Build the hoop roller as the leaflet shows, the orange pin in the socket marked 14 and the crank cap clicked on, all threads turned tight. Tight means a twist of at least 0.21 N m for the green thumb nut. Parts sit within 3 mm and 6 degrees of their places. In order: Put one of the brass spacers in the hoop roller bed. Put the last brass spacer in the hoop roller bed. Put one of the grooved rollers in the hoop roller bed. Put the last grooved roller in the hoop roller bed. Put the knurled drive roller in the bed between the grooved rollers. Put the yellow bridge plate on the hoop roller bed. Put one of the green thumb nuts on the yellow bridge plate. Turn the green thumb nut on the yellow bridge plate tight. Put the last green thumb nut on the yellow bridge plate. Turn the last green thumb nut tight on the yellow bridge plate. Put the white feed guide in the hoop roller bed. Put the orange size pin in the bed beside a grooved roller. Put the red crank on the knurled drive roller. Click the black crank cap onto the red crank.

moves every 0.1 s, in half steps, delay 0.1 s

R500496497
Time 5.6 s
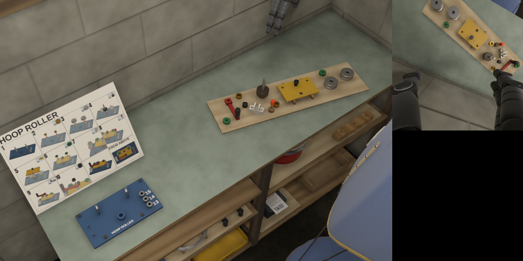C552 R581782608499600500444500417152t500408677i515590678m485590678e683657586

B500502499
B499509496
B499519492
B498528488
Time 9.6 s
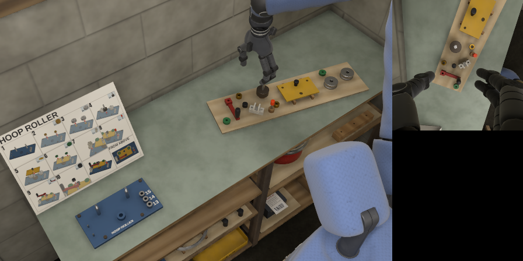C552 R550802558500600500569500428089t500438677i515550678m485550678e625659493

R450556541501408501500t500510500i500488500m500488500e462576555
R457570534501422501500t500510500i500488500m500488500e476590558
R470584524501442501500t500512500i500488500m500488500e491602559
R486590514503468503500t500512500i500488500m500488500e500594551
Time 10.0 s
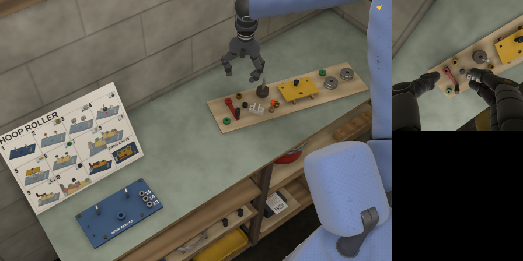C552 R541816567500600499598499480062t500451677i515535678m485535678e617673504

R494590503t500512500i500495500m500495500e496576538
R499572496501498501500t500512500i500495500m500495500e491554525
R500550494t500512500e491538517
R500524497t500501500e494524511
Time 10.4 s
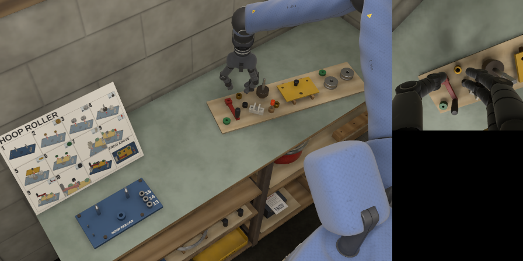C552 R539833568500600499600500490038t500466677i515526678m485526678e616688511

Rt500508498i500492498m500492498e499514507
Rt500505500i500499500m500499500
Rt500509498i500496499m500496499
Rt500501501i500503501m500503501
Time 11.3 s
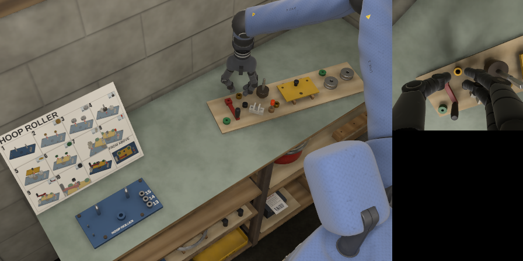C552 R539836568499600499599501490027t500474677i515524678m485524678e616690512

hold
hold
R497516497501500499500
R496534499
R497538500503500500500
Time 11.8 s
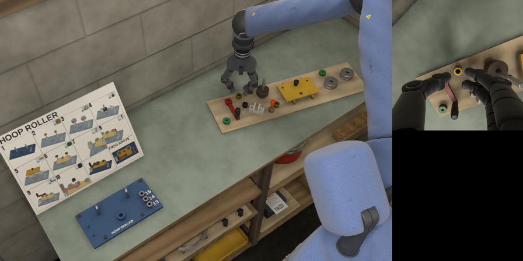C552 R539836568500600500599500490028t500474677i515524678m485524678e615690512

R500526500
R501512496
R500502497
hold
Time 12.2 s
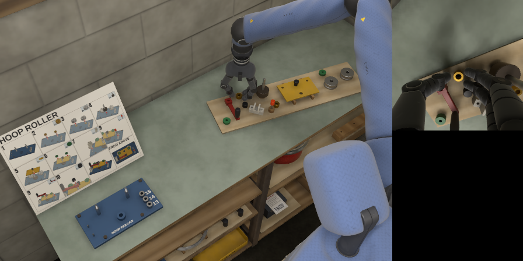C552 R539843568500600501599500490028t500474677i515524678m485524678e614694514

hold
Rt500505500i500496500m500496500
Ri500495500m500495500
Rt500506500i500495500m500495500
Rt500506500i500495500m500495500
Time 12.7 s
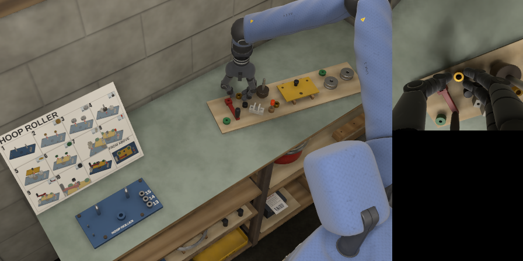C552 R539843568500600501599500490022t500477677i515522678m485522678e614694514

Rt500505500i500495500m500495500
Rt500501500i500499500m500495500
Rt500502499i500498499m500499499
Rt500506498i500496499m500497499
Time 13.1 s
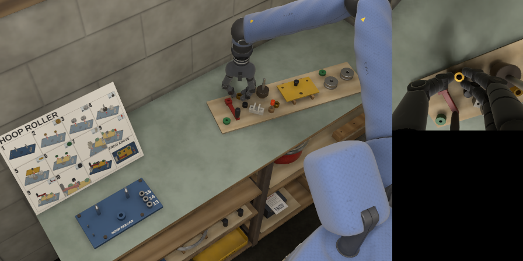C552 R539843568500600501599500490014t500481677i515519679m485517679e614694514

Rt500510497i500493498m500495498
Rt500510496i500492497m500494498
R500494497m500494498
R500480497i500491497m500493498
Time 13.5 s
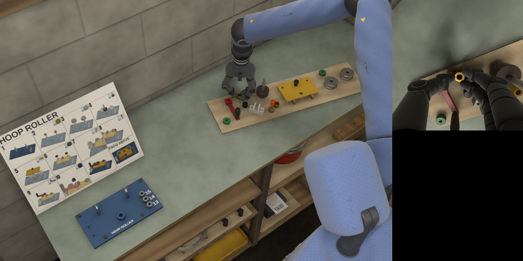C552 R539843568500600501599500490012t500483677i515518678m485517678e614694514

R500460497t500509497
R497430497e509474489
R497406497e513466484
R497398497t500510496i500491497m500493497e523476489
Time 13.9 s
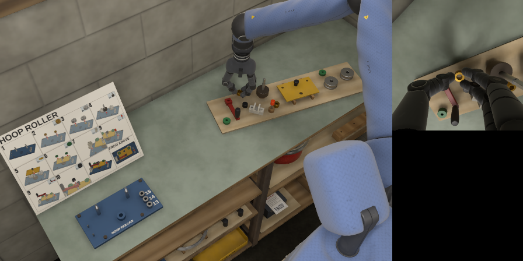C552 R539836568499600501599501490012t500483677i515518678m485516678e616690512

R499406499e520484492
R501432499e509488494
R499458499499500499500
R499480499
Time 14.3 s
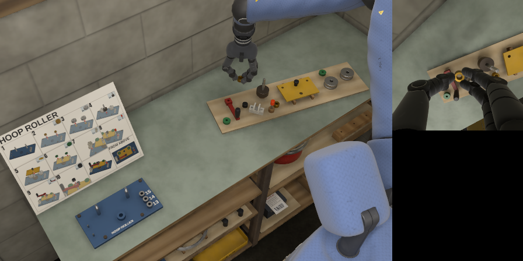C552 R539818568499600501599501490011t500483677i515518678m485516678e621683509

hold
hold
hold
R503496497 B500501501
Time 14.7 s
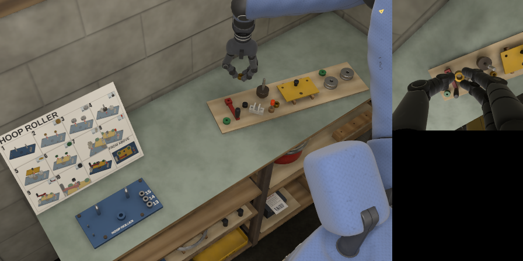C552 R539816568500600501599500490011t500483677i515518678m485516678e621682508

R510496499 B499501502
R516496501500502500500 B499501504
R523496503500504500500 B499500507
R525496506500504500500 B499500509
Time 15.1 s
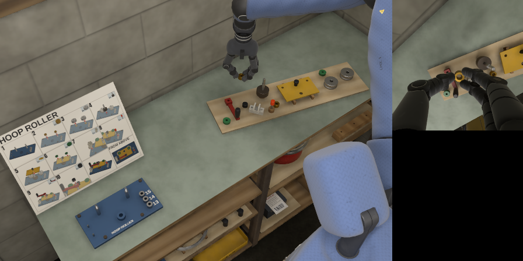C552 R539816568500600501599500490011t500483677i515518678m485516678e621682508

R532496507500504500500 B498501510
R538496507501504499500 B498502512
R545494509501506499500 B498502514
R548494512500506500500e535514504 B497501515
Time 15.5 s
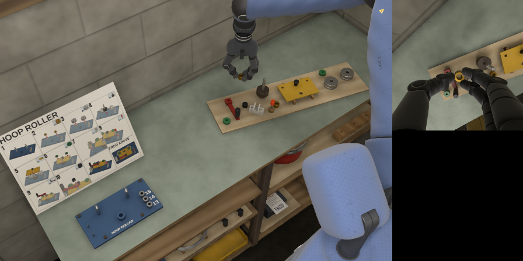C552 R539816568500600501600500490011t500483677i515518678m485516678e621682508

R554496514500508500500 B497501517
R559498514500508500500 B497502518
R561496516501508499500 B496502519
R564496516501508499500 B496502521
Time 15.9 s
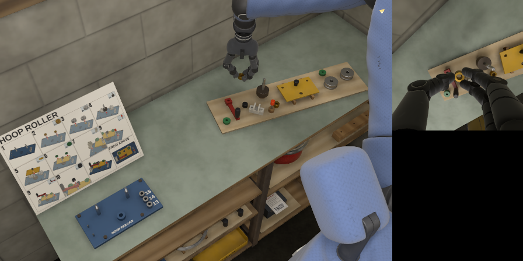C552 R539816568500600500599501489011t500483677i515518678m485516678e622683509

R569494516500508500500 B496502522
R573496517500508500500e552516502 B496502522
R578496519501510499500e555518502 B496502524
R578496519501510499500 B496502524
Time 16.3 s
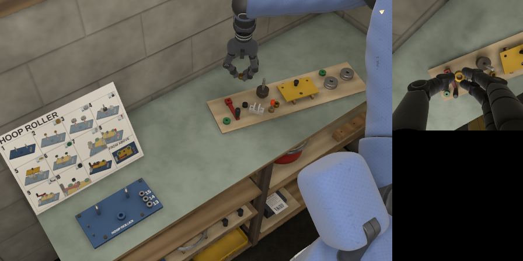C552 R539815568499600501599501490011t500483677i515518678m485516678e623684509

R578496519499510499500 B495503525
R581494519499510499500 B495503525
R581494519501510499500 B495502525
R579496520501510499500 B496502525
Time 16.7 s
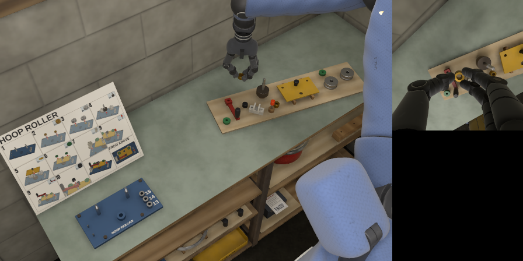C552 R539815568500600500599500490011t500483677i515518678m485516678e623686509

R581498522501510499500e558522499 B496503525
R579496520501510499500 B495503525
R581496519500510500500 B495502525
R579494517500510500500 B496502525
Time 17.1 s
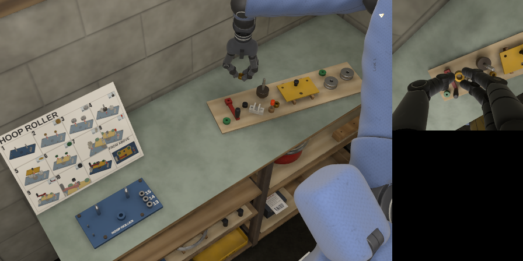C552 R539816568500600501599500490011t500483677i515518678m485516678e624689510

R576496517500510497500 B496502523
R571496517500508497500 B496502523
R568494517501508499500 B496502522
R566496516501508499500 B496502520
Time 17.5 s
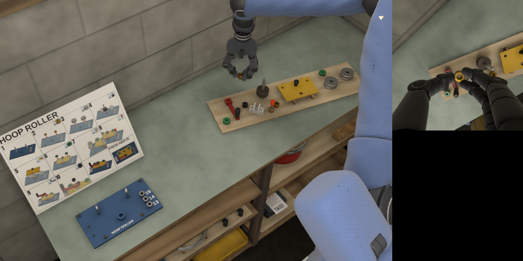C552 R538816568500600500600500490011t500483677i515518678m485516678e625691510

R562496514500508500500 B496502519
R558496513500508500500e541526502 B497502518
R554496512501506499500e538526502 B497502517
R548496512500506497500i500490496m500494498 B497502515
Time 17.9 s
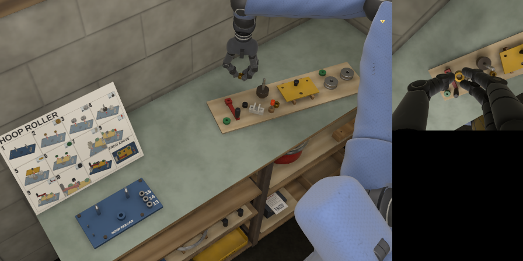C552 R538816568499600501599501490011t500483677i515518678m485516678e626695510

R542496509500506497500 B498501514
R538494507 B498501512
R531496506500504500500 B498501510
R527498504 B499501508
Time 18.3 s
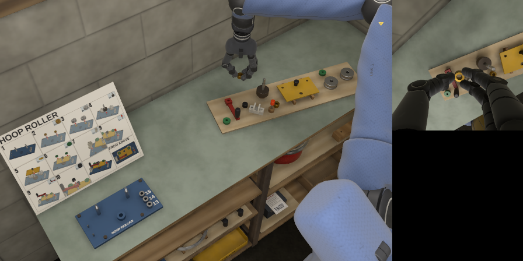C552 R538816568500600501600500490011t500483677i515518678m485516678e626698510

R520494503 B499500506
R513496501501502499500 B499500504
R508496500
hold
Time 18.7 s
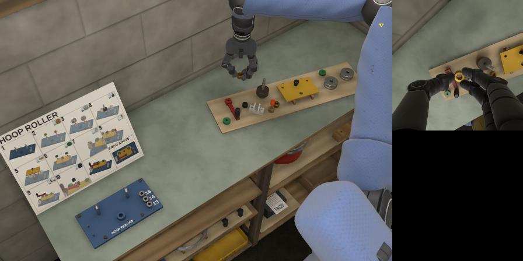C552 R538816568500600501600500490011t500483677i515518678m485516678e627700510

hold
hold
R501478496e487480496
R497458489500506500500e483452486
R483444460500530500500e483436477
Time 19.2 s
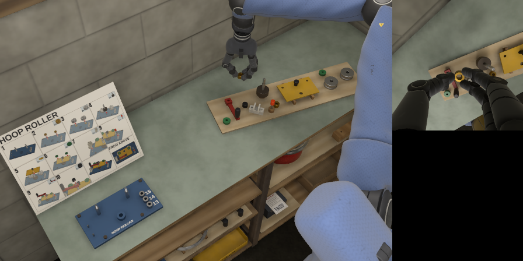C552 R538814568500600501599500490011t500483677i515518678m485516678e626695508

R469448429500556500500e494456483
R462470408500570500500e504492496
R458494404499576501500
R461510406499576501500
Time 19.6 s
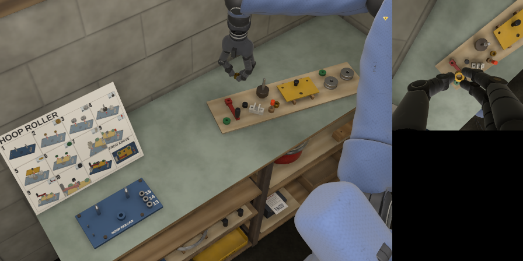C552 R533805556500600501591500458011t500483677i515518678m485516678e626689506

R459510405499576501500
R459508402497574500500
R459506405497574500500
R461508406497574500500
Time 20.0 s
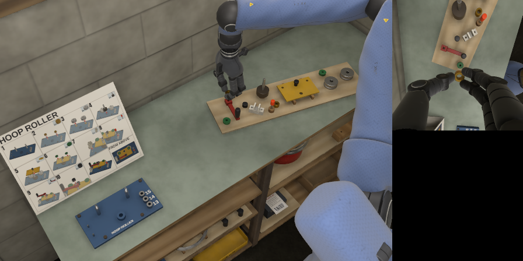C552 R524808537500600501555500417011t500483677i515518678m485516678e625692508

R462512411497572503500e472492503
R462518411497570503500e465480498
R472522432497552500500
R486526463497528500500
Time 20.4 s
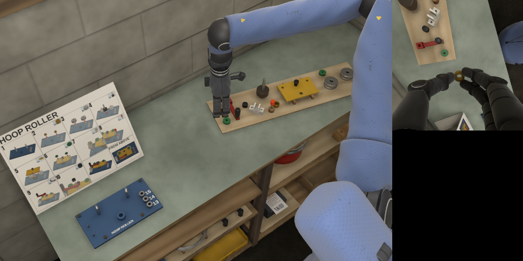C552 R516811518500600500506500400011t500483677i515518678m485516678e618689508

R497522489
hold
R501498499
hold
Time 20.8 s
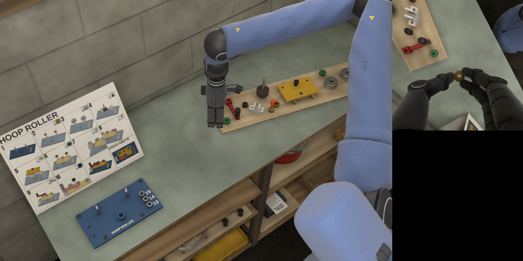C552 R514816514500600499494499400011t500483677i515518678m485516678e615690509

hold
B499500504
B497502516
B494503531
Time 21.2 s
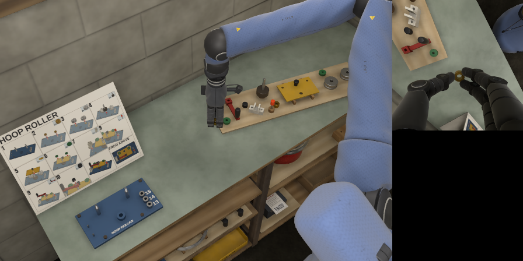C552 R513815513500600498494498400011t500483677i515518678m485516678e615690509

B491504545
B489505557
B486506567
B485507572
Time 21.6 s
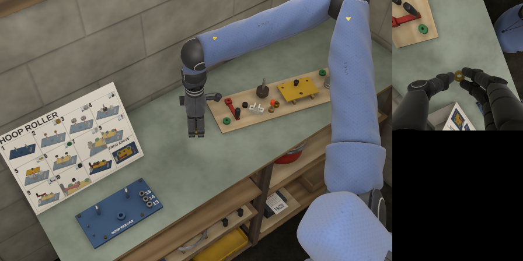C552 R493815500500600498507498400011t500483677i515518678m485516678e594690508

B485507575
B486506573
B487506567
B489505558
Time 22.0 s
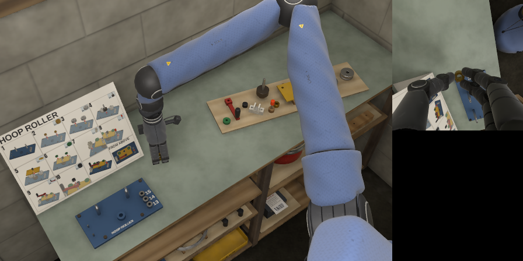C552 R462815473500600498527498404011t500483677i515518678m485516678e559690502

B491504545
B494503531
B497502515
hold
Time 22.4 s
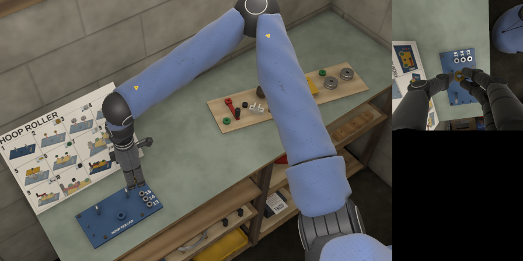C552 R445815451501600499541498409011t500483677i515518678m485516678e537690493

hold
hold
hold
R500480497 B500500500
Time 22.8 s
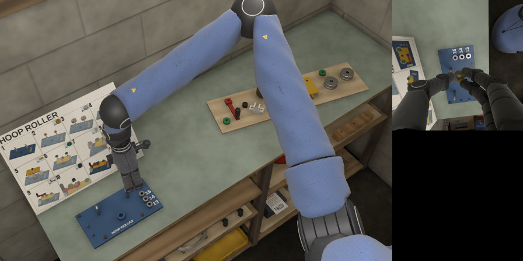C552 R445816451501600498541498409011t500483677i515518678m485516678e537690493

R494466503
R474474514
R456498524500498500500
R463536520
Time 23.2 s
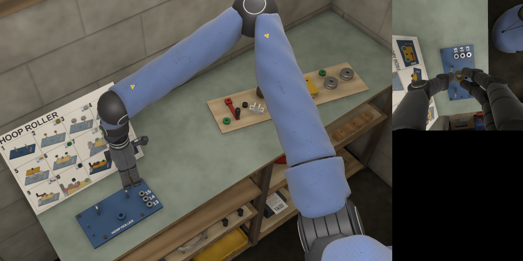C552 R442811452500600498541498409011t500483677i515518678m485516678e537688492

R486560508
R501558501
R504536499
R504514496
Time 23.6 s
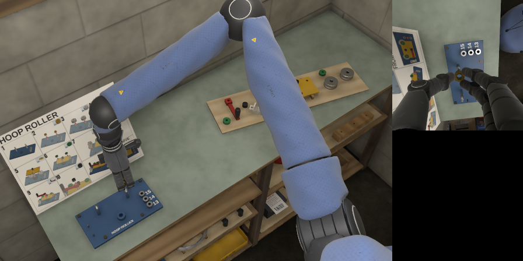C552 R437822455501600498542498409011t500483677i515518678m485516678e530690491

hold
hold
hold
R501498499
hold
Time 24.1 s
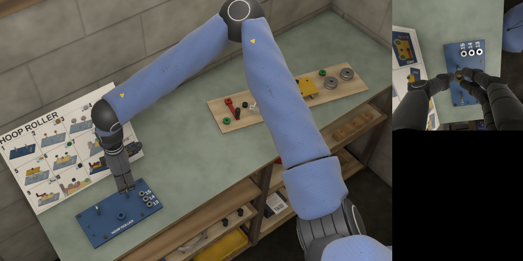C552 R437824455501600498542498409011t500483677i515518678m485516678e529691491

hold
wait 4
R501504499503500500500
R501514499
R501520499
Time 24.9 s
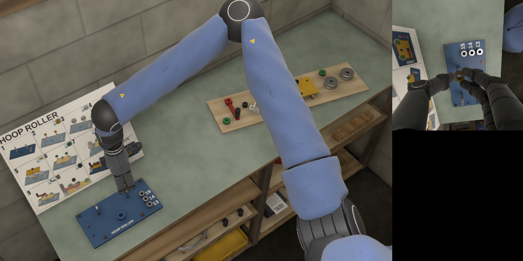C552 R437825455501600499542499409011t500483677i515518678m485516678e529691491

R503522500
R503522500
R501522499
R501522499
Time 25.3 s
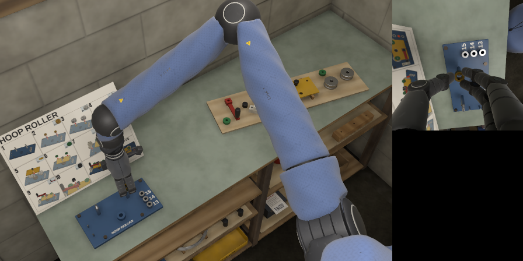C552 R437830455501600500542499409011t500483677i515518678m485516678e527693491

R501520499
R501524499
R503532497
R503534497
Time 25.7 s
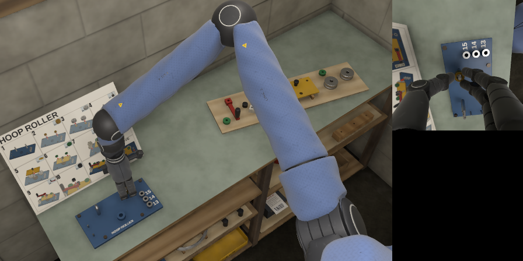C552 R437835455501600499542499409011t500483677i515518678m485516678e525695491

R501528499
R503520500
R501512499
hold
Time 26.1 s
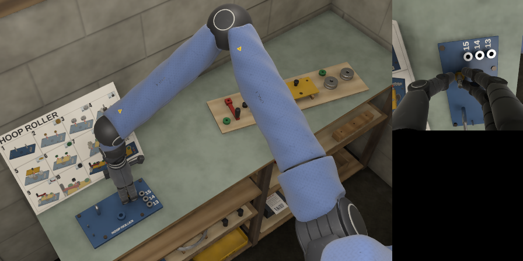C552 R437842455501600500542499409011t500483677i515518678m485516678e522698491

hold
hold
Rt500505498i500495498m500497499
Rt500501500i500499500m500499500
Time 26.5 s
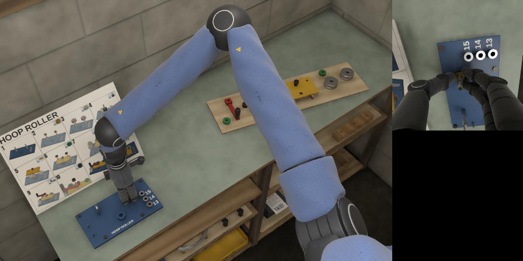C552 R437843455501600500542499409011t500483677i515518678m485516678e522698491

R501494499t500499500i500501500m500502500
R501490499t500497500i500503500m500503500
R503476497t500496500i500504500m500504500
R506458500t500492500i500507500m500507500e516496504
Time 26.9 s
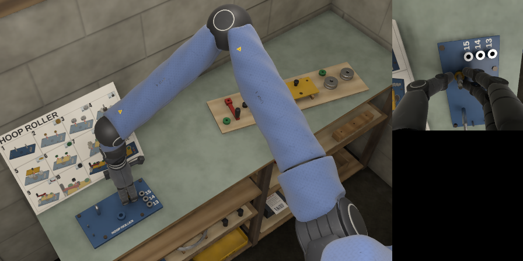C552 R437842455501600499542499409017t500480677i515521678m485518678e522698491

R518434507i500504500e541492513
R535416516e566504527
R549426521m500502500e575518533
R556456526e569530533
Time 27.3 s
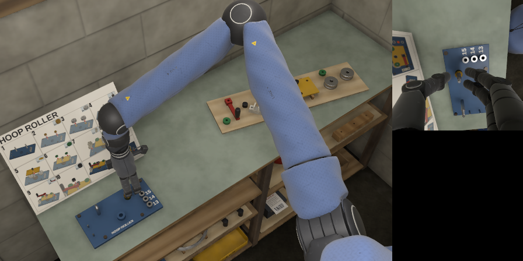C552 R442828457500600499542500409029t500473677i515525678m485524678e532697494

R561480527e565536531
R559486526501498499500e562542529
R555488524e558540524
R548492520e548540520
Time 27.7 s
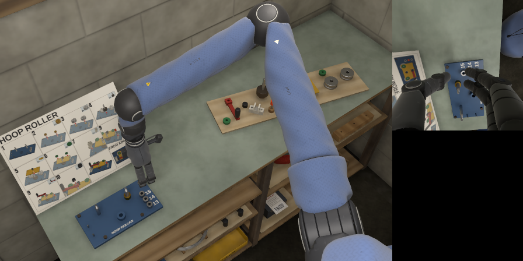C552 R453824463499600499543500410030t500473677i515525678m485525678e548704501

R542492517
R540494517e534516509
R540494517503498497500e533490502
R540494517e533470496
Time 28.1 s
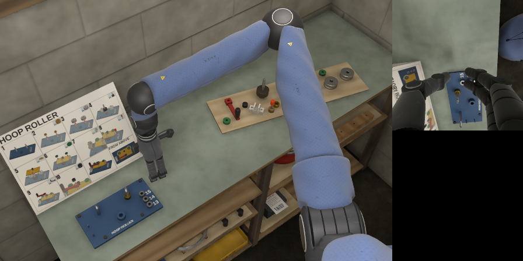C552 R462823467500600499543500410030t500473677i515525678m485525678e559712505

R545492520e538452490
R555490524e545424480
R564490530500500500500e551410472
R566490530e557426475
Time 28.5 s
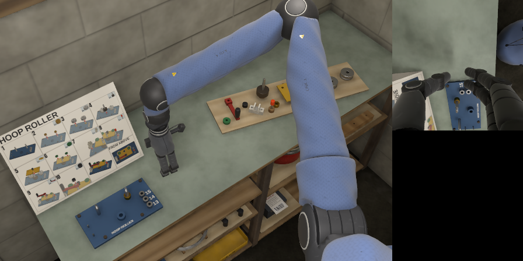C552 R472823472501600500544500410030t500473677i515525678m485525678e567701503

R573488537499498501500e567444476
R585488543
R599486551500498500500
R607484560500498500500
